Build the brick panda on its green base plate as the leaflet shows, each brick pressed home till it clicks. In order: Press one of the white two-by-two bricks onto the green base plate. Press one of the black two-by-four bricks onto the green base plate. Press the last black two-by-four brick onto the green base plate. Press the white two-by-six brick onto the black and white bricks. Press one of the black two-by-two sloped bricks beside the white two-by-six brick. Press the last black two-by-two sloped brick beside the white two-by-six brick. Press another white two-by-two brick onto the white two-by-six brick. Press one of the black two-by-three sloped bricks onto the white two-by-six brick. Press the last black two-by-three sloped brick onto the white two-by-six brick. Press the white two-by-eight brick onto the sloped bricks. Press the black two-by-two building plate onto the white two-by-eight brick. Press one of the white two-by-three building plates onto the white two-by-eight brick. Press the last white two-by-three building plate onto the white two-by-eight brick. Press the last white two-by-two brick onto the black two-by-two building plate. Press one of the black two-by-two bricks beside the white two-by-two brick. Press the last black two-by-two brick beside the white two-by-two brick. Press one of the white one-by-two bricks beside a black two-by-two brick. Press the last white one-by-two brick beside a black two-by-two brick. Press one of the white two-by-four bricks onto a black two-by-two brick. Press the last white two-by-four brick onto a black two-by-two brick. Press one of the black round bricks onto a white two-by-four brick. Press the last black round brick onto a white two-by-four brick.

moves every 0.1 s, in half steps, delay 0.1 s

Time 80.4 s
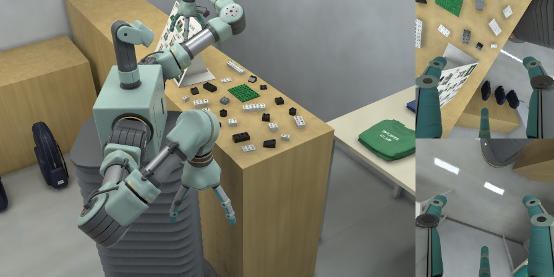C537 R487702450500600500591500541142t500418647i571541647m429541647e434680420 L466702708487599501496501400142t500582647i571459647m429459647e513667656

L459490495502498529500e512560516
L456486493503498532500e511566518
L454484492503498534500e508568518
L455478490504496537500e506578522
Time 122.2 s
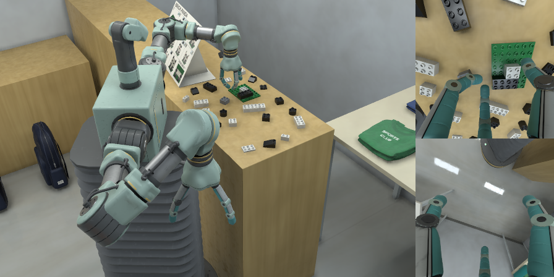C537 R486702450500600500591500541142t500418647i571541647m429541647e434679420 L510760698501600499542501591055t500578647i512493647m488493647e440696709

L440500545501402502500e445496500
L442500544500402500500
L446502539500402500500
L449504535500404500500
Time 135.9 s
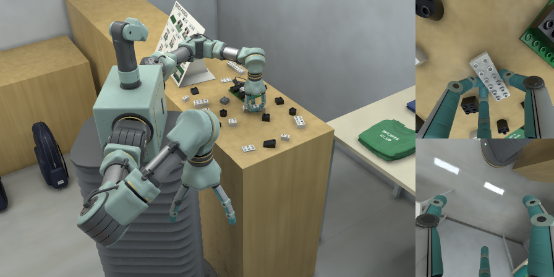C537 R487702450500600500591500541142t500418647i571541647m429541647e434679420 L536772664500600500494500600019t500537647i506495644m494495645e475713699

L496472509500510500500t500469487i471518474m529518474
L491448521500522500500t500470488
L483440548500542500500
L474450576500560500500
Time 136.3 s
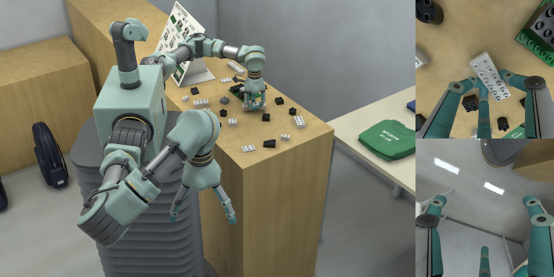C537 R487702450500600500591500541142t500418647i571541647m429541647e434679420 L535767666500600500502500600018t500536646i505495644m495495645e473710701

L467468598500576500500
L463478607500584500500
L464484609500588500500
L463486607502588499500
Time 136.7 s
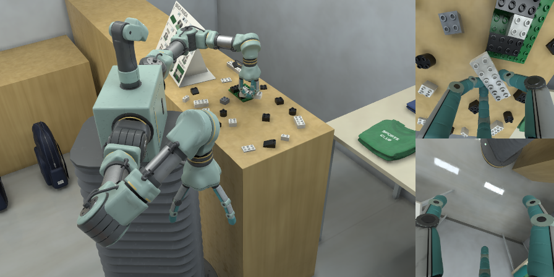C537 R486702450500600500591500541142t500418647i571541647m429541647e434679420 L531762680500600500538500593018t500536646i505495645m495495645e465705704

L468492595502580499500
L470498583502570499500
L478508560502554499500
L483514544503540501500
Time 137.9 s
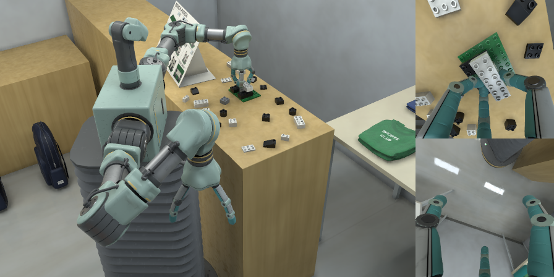C537 R487702450500600500591500541142t500418647i571541647m429541647e434679420 L524764702501600500587500549018t500536646i505495645m495495645e453701707

L497506499
L497504499
L497502499
hold
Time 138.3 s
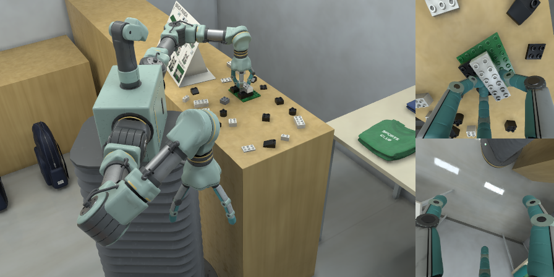C537 R487702450500600500591500541142t500418647i571541647m429541647e434679420 L524765702501600499587500549018t500536646i505495645m495495645e453701707

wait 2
L497510499499500503500
L497516499498500505500
L497510499499500503500
L497502499500500500500
L497500499
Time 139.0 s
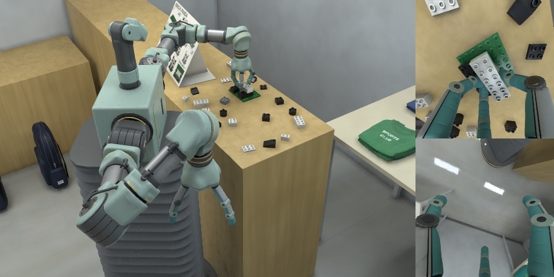C537 R486702450500600500591500541142t500418647i571541647m429541647e434679420 L524765702500600499587500550018t500536646i505495644m495495644e454701707

hold
L497500499500500500500
hold
hold
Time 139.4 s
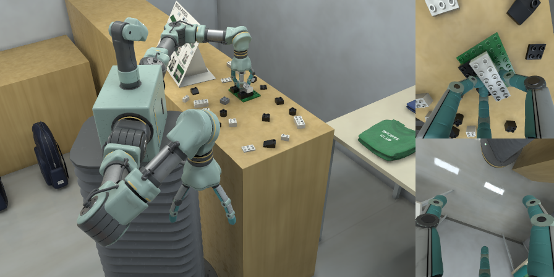C537 R487702450500600500591500541142t500418647i571541647m429541647e434679420 L524765702501600499587500550018t500536646i505495645m495495645e453701707

Lt500492497i487510490m513510490
Lt500512500i511496502m489496502
Lt500516499
Lt500516499i510495502m490495502
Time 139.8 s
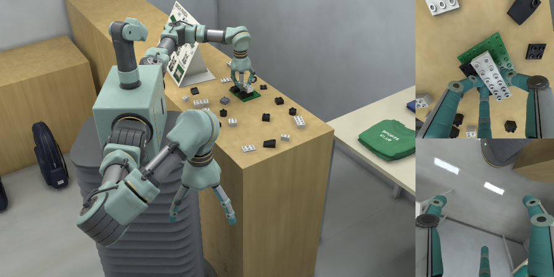C537 R486702450500600500591500541142t500418647i571541647m429541647e434679420 L524765702501600500587499550031t500546646i511493645m489493645e453701707

Lt500503500
Lt500494501
Lt500491501
Lt500494501
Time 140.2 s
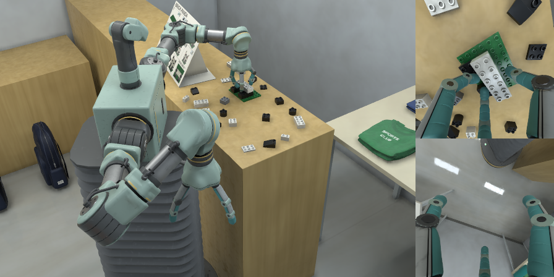C537 R487702450500600500591500541142t500418647i571541647m429541647e434679420 L524766702501600499587500550040t500548646i516491646m484491646e453701707

hold
hold
hold
L499472498
L503450501
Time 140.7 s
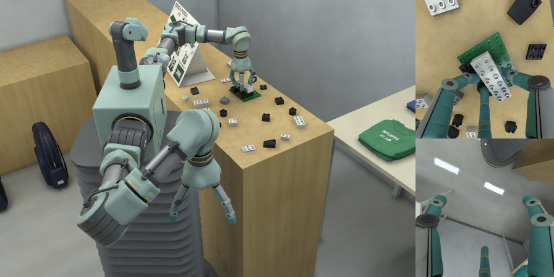C537 R487702450500600500591500541142t500418647i571541647m429541647e434679420 L524765702501600499587500550038t500543647i516491646m484491646e453701707

L520450512
L538474523501500502500
L537498521
L523512512
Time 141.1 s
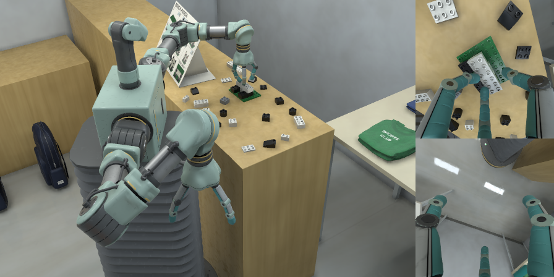C537 R486702450500600500591500541142t500418647i571541647m429541647e434679420 L528759705501600500587500550038t500543647i516491646m484491646e456701707

L505524504
L496534500
L493536499
L494544501501500502500i502498502m498499502
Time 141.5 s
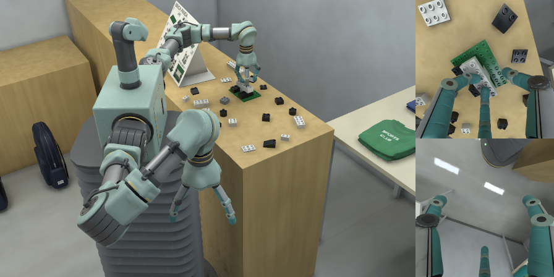C537 R486702450500600500591500541142t500418647i571541647m429541647e434679420 L530762705501600500587499550036t500543647i516493645m484493645e459703706

L496546502i502496504m498496504
L500544504i500493504m499493504
L498544505i498491504m500491504
L498540505i496488503m500489504
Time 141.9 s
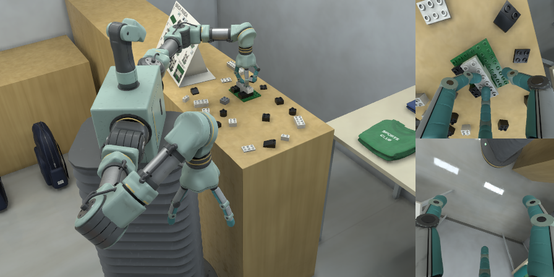C537 R486703449500600501591499541142t500418647i571541647m429541647e434679420 L529762705501600500587499550035t500543647i516494644m485494644e460703706

L499520503i495487503m501487504
L499498503
L498486501
L495482498500500500500i504501501m496502501
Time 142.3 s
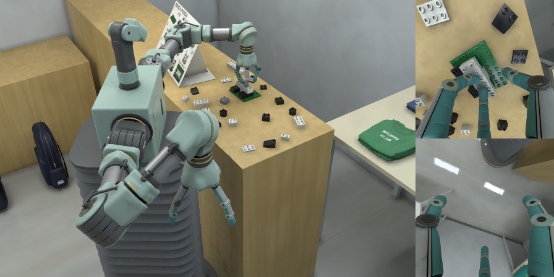C537 R487702450500600500591500541142t500418647i571541647m429541647e434679420 L530762706500600500587500550038t500543647i513487646m486487646e460703706

L492484498i508508500m493509500
Li508511499m495510499
Li502503500m499502499
Li498498500m502498500
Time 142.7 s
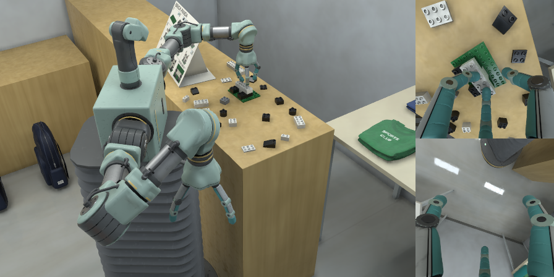C537 R486702450500600500591500541142t500418647i571541647m429541647e434679420 L530760706500600500587500550041t500543647i520494647m481494647e459703706

Li497497500
L500498500m502498500
hold
L498488505500510500500
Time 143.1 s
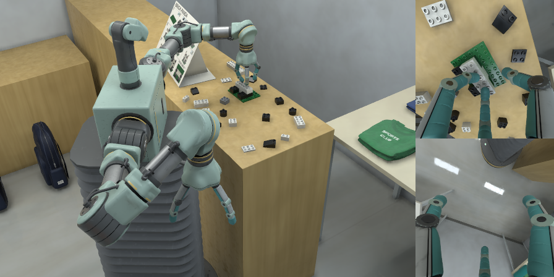C537 R487702450500600500591500541142t500418647i571541647m429541647e434679420 L530760706500600500587500550039t500543647i517491647m483490647e459702706

L501472513500526500500i499500500
L504466532502546499500
L510476556502564499500
L512494576500576500500
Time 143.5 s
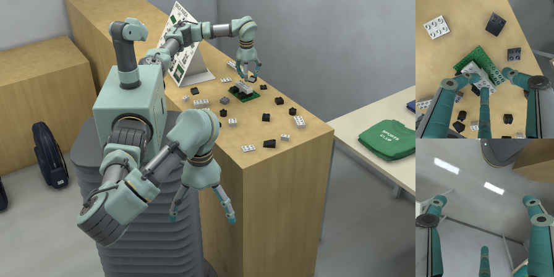C537 R486702450500600500591500541142t500418647i571541647m429541647e434679420 L531756709500600500594500534039t500543647i517491647m483490647e460702706

L513510586500582500500
L513516586500584500500e540498489
L513520582502584499500
L511518574502580499500
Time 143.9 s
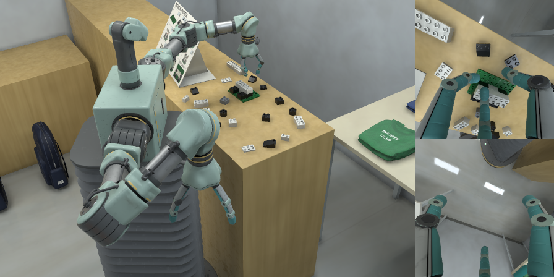C537 R487702450500600500591500541142t500418647i571541647m429541647e434679420 L533758723500600499599500488039t500543647i517491647m483490647e465702705

L509520561502572499500
L506522544502558499500
L504524532502542499500
L501520518502528499500
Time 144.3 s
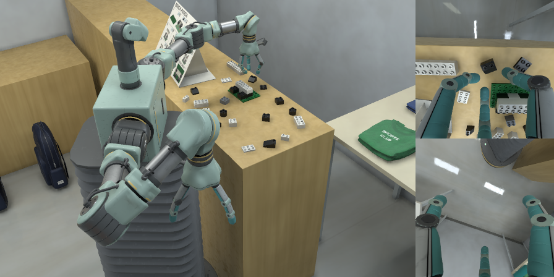C537 R487702450500600500591500541142t500418647i571541647m429541647e434679420 L535762734500600499586500450039t500543647i517491647m483490647e472702702

hold
hold
L497498499
hold
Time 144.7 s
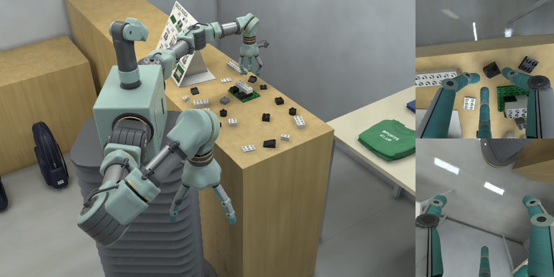C537 R487702450500600500591500541142t500418647i571541647m429541647e434679420 L536764736500600500581500442039t500543647i517491647m483490647e474703701

hold
Lt500502500i493503500m506504500
hold
Lt500501500
hold
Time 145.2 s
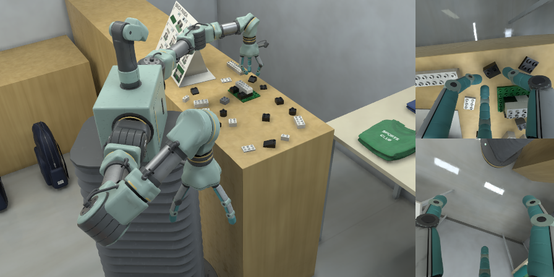C537 R487702450500600500591500541142t500418647i571541647m429541647e434679420 L536764736500600500582500442032t500545647i511493647m488493647e474703701

hold
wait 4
L497512499
L499528498
L499540498
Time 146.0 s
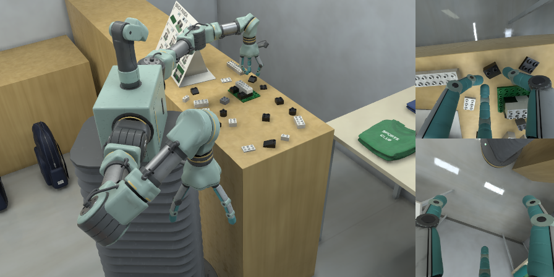C537 R487702450500600500591500541142t500418647i571541647m429541647e434679420 L535766736500600500582500442030t500545647i510494647m489494647e474704701

L499538498
L497526499
hold
hold
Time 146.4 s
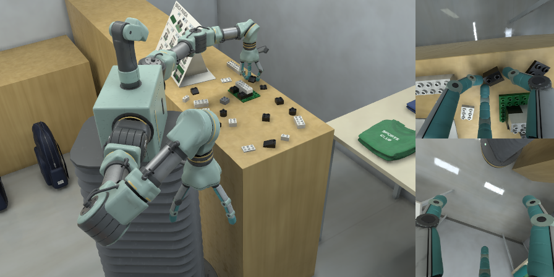C537 R487702450500600500591500541142t500418647i571541647m429541647e434679420 L536772736500600500582500442030t500545647i510494647m489494647e475706700

hold
hold
hold
L498496496
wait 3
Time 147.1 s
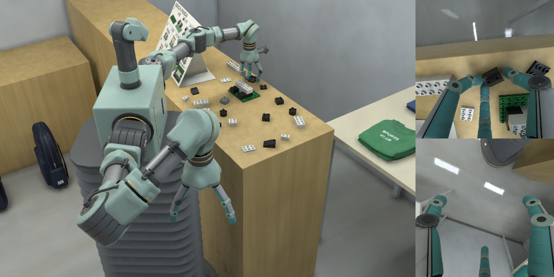C537 R487702450500600500591500541142t500418647i571541647m429541647e434679420 L536772735500600500582500442030t500545647i510494647m489494647e475707700

Lt500496500i501500500
Lt500488500
Lt500488500
hold
Lt500494498i488508493m512508493
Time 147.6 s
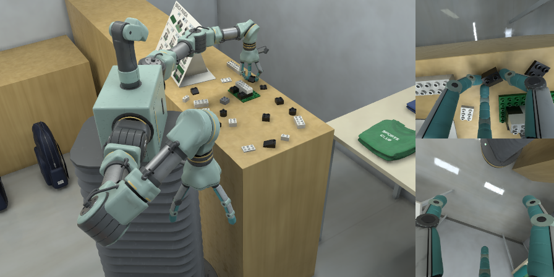C537 R487702450500600500591500541142t500418647i571541647m429541647e434679420 L536772735500600500582500442026t500538647i511493647m489493647e475706700

Lt500485494i478515484m522515484
Lt500477491i472518477m528518477
L497490499t500475490i477515480m523515480
L495462496500506500500t500475491i476515481m523515481
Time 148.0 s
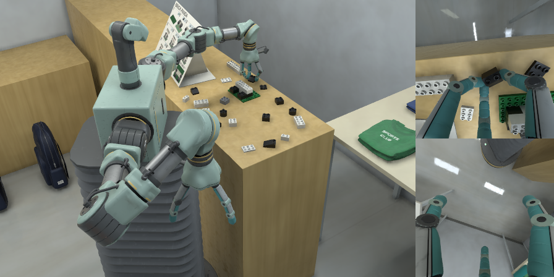C537 R487702450500600500591500541142t500418647i571541647m429541647e434679420 L536772735500600500582500442018t500538647i505496644m495496644e475706700

L490430490500512500500
L475410471500522500500
L453412448500530500500
L432438423500536500500
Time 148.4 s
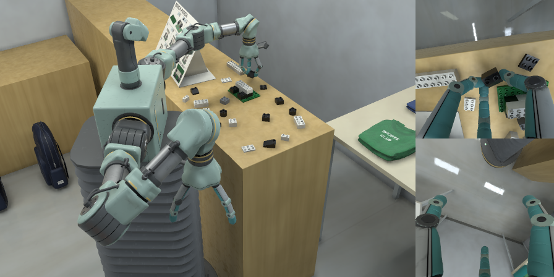C537 R487702450500600500591500541142t500418647i571541647m429541647e434679420 L535763734500600500578500437018t500537646i505495645m495495644e471703702

L418466410500540500500
L418490406500538500500
L425502414498534501500
L442514432498528501500
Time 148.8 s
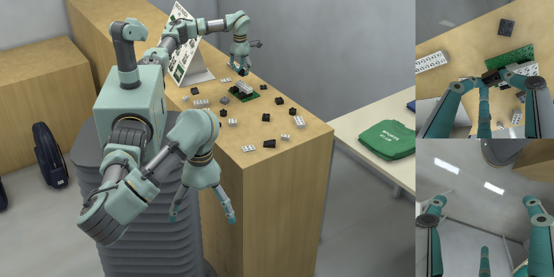C537 R486702450500600500591500541142t500418647i571541647m429541647e434679420 L523756720500600501562500422018t500537646i505495645m495495645e453699708

L459522452498520501500
L478518473498512501500
L489510488
hold
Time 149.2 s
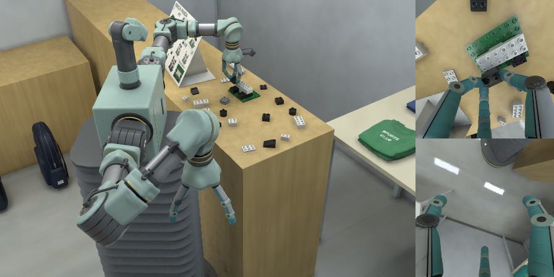C537 R486702450500600500591500541142t500418647i571541647m429541647e434679420 L515759711500600501551501414018t500537646i505495645m495495645e444698709

hold
hold
hold
hold
L499502498497500499500
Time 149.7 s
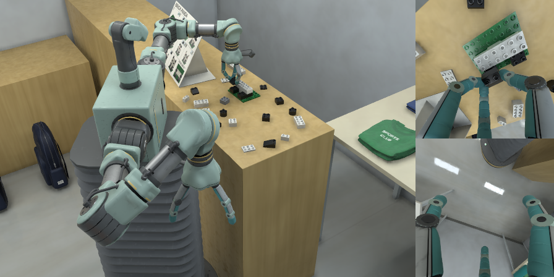C537 R487702450500600500591500541142t500418647i571541647m429541647e434679420 L514759710500600500551500414018t500537646i505495645m495495645e444698709

L496506497495500498500
L496518497
L497526499
L500526500
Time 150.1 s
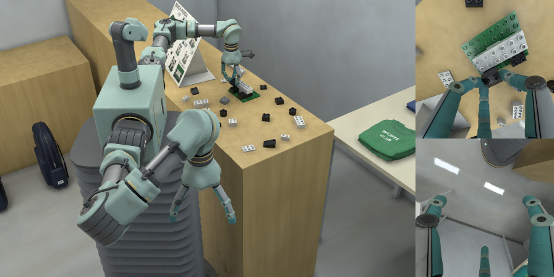C537 R487702450500600500591500541142t500418647i571541647m429541647e434679420 L514761710500600498551498414018t500537646i505495645m495495645e444698709

L500518500
L500510500
L497506499
L497504499
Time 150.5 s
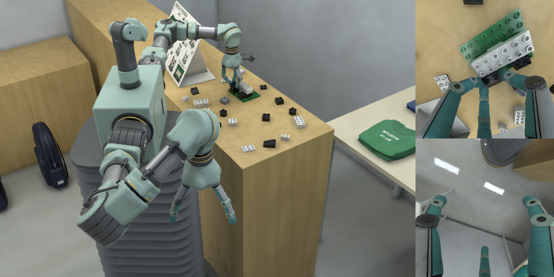C537 R487702450500600500591500541142t500418647i571541647m429541647e434679420 L514765710500600498551498414018t500537646i505495645m495495645e444698709

hold
hold
L497506499
L496512500501500502500
L496516500502500504500
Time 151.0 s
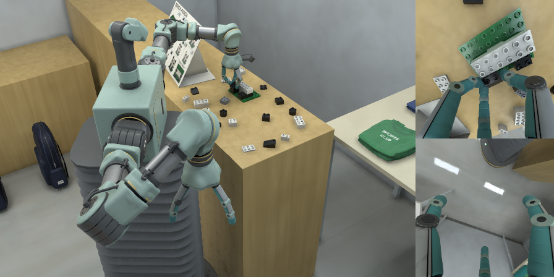C537 R486702450500600500591500541142t500418647i571541647m429541647e434679420 L514765710501600498551498414018t500537646i505495645m495495645e444698709

L496520500
L496518500
hold
L495508503500500500500i477516480m524516480
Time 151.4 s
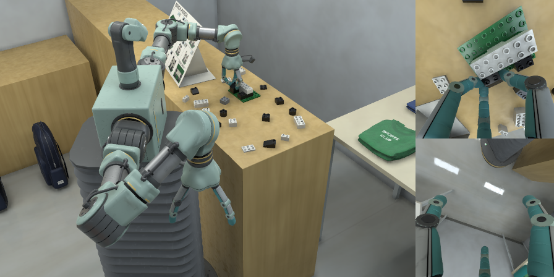C537 R486702450500600500591500541142t500418647i571541647m429541647e434679420 L514766710500600498551498414018t500536646i505495645m495495644e445699709

L495500503
L495498503
L495500503500500500500
hold
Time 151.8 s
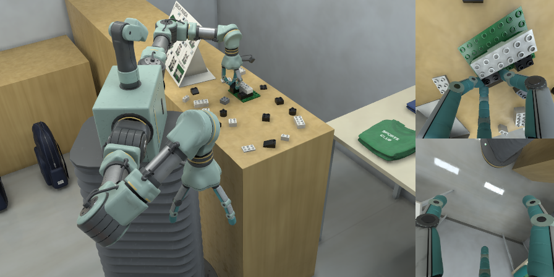C537 R487702450500600500591500541142t500418647i571541647m429541647e434679420 L514766710500600498551498414018t500537646i505495645m495495645e444699709

L496500502
hold
Lt500497499i494505496m506505496
Lt500516499i505499502m495499502
Lt500517499
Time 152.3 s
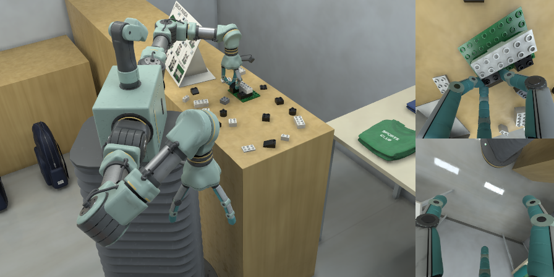C537 R486702450500600500591500541142t500418647i571541647m429541647e434679420 L514766711501600498551498414018t500537646i505495645m494495645e444698709

Lt500517499
Lt500502501
Lt500493501
Lt500490501
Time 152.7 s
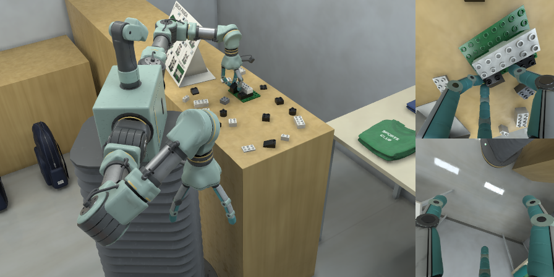C537 R487702450500600500591500541142t500418647i571541647m429541647e434679420 L514767711501600498551498414036t500555645i509494646m490494646e444698709

hold
hold
hold
hold
L497470499500496500500
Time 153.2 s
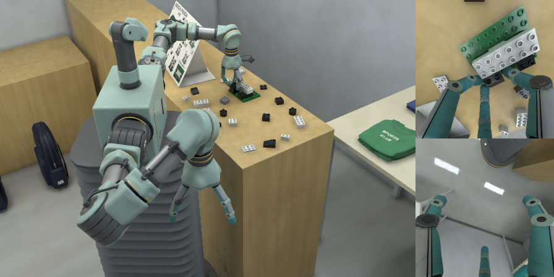C537 R487702450500600500591500541142t500418647i571541647m429541647e434679420 L514767711501600498551498414029t500545646i510494646m490494646e444698709

L494446497500486500500
L488434486500466500500
L479444470500444500500
L473462455500424500500
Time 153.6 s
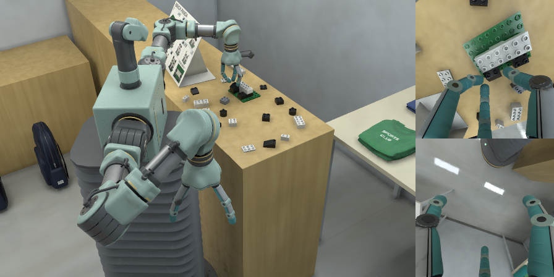C537 R487702450500600500591500541142t500418647i571541647m429541647e434679420 L513759710501600498560498420029t500545646i510494646m490494646e442697709

L468476447500412500500
L467490440500406500500
L466496439500404500500e478502501
L463498438498404501500e480506502
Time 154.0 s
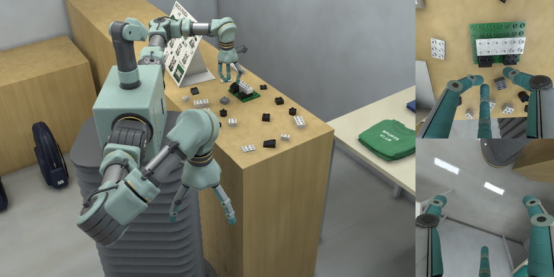C537 R486702450500600500591500541142t500418647i571541647m429541647e434679420 L509755702502600499588498453029t500545646i510494646m490494646e438696709

L463498441498404501500
L458498445498404501500
L455500452498404501500
L452500476498404501500
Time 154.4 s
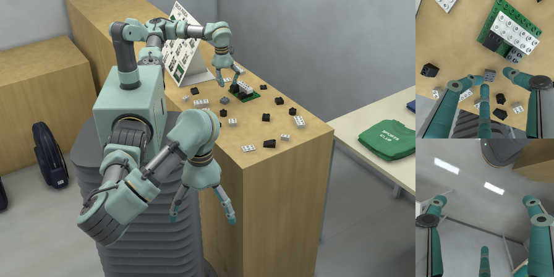C537 R487702450500600500591500541142t500418647i571541647m429541647e434679420 L503755692502600500600498508029t500545646i510494646m490494646e434697709

L454500507498404501500e461504499
L463500536498404501500e464508497
L474500556498404501500e469510497
L481500565498404501500
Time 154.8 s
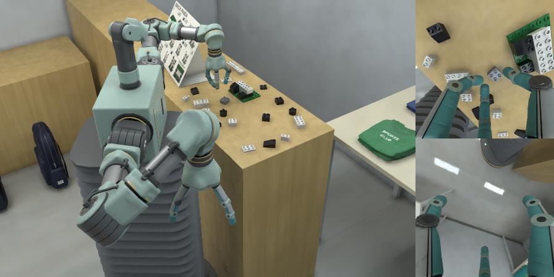C537 R486702450500600500591500541142t500418647i571541647m429541647e434679420 L496756691501600500580499560029t500545646i510494646m490494646e427697709

L488500569499404503500
L489500568501406502500
L491500562500406500500
Re500498500 L490502556500406500500e493510499
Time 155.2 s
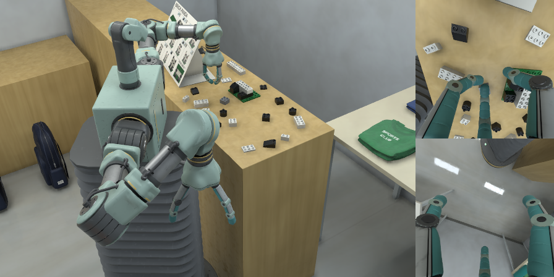C537 R486702450500600500591500541142t500418647i571541647m429541647e434679420 L493756702500600500535500594029t500545646i510494646m490494646e423698708

L491502550500408500500e499514498
L494504542500416500500
L494506535500428500500
L496510525500446500500
